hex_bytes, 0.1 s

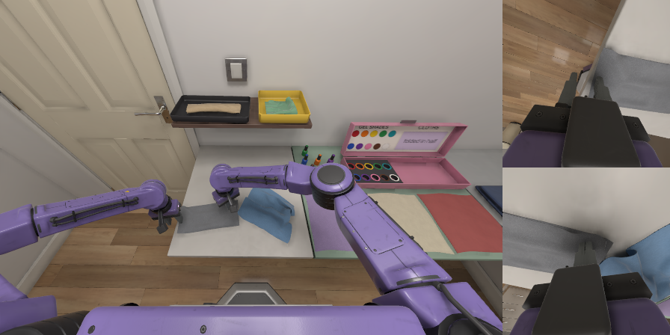R -98 665 343, 0 100 0, 81 -1 58, 0. L -313 665 277, 0 100 0, 99 0 17, 35. Base. Head 0 50. Camera 680, 0 77 64, 100 0 0

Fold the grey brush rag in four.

800800800800800800F1B800800800800800800A1B800800800800800
